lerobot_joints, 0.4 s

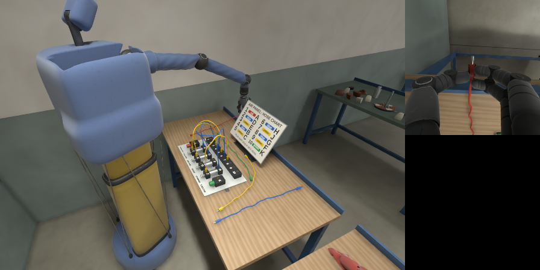R joints -28 82 -117 40 61 21 -26, -197 -1138 903, -1 1 -100, -91 43 1, 4, tips 0 -16 158, 15 12 160, -15 8 161. Torso joints 924. Base. Camera -1071 356 1847, 56 -60 -57, -74 -67 -2
{"j1.pos": -27.8, "j2.pos": 82.4, "j3.pos": -117.4, "j4.pos": 39.7, "j5.pos": 60.8, "j6.pos": 21.4, "j7.pos": -25.8, "grip.pos": 3, "thumb_x.pos": 0.0, "thumb_y.pos": -16.2, "thumb_z.pos": 158.4, "index_x.pos": 15.2, "index_y.pos": 12.2, "index_z.pos": 160.2, "middle_x.pos": -15.2, "middle_y.pos": 8.4, "middle_z.pos": 160.6, "t1.pos": 923.8, "forward.pos": 0.0, "left.pos": 0.0, "turn_left.pos": 0.0}

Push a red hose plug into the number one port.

{"j1.pos": -31.2, "j2.pos": 79.6, "j3.pos": -116.4, "j4.pos": 34.2, "j5.pos": 62.6, "j6.pos": 20.1, "j7.pos": -22.0, "grip.pos": 0, "thumb_x.pos": 0.0, "thumb_y.pos": -7.8, "thumb_z.pos": 153.7, "index_x.pos": 15.2, "index_y.pos": 4.7, "index_z.pos": 156.2, "middle_x.pos": -15.2, "middle_y.pos": 1.2, "middle_z.pos": 156.2, "t1.pos": 923.8, "forward.pos": -0.1, "left.pos": -0.2, "turn_left.pos": 0.0}
